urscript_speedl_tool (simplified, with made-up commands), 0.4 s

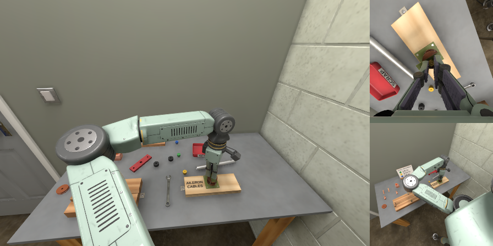R 113 458 369, 0 100 0, -47 0 -88, 10. Base. Camera 548, 0 51 86, 100 0 0

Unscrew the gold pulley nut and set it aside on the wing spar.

speedl(in_tool([0.003, 0.007, -0.003, 0.00, 0.00, -1.88]), a=5)
rq_move(255)
set_base([0.000, 0.000, 0.000])
